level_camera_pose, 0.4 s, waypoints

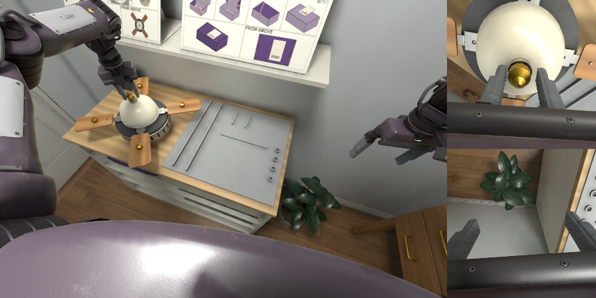R 419 406 237, 0 100 0, -98 0 18, 110. L -370 461 552, 0 100 0, 94 0 33, 37. Base. Head 10 57. Camera 1497, 0 84 54, 100 0 0
R605601309500600500402500518110 L407615388500600500594500533037 B500500500 E500500

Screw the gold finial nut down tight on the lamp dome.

L407615388500600500546500589037
